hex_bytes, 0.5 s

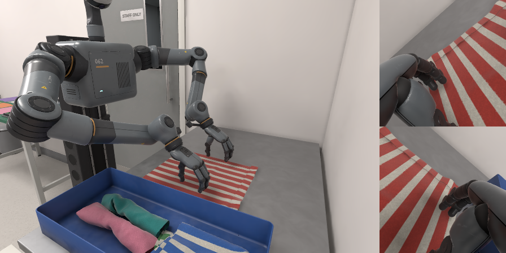R 11 422 633, 3 100 -1, 87 -3 -49, 71, tips 16 3 123, 28 91 125, 6 91 124, -17 91 121. L 122 421 829, 2 100 -2, -87 2 49, 71, tips 17 -3 124, 28 -90 125, 6 -91 125, -17 -91 121. Base. Camera 1260, 0 32 95, 100 0 0

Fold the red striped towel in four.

8027B78A68008008004108008008008008008008008008008008008008048418AF80080080040B800800800800800800800800800800800800800800800
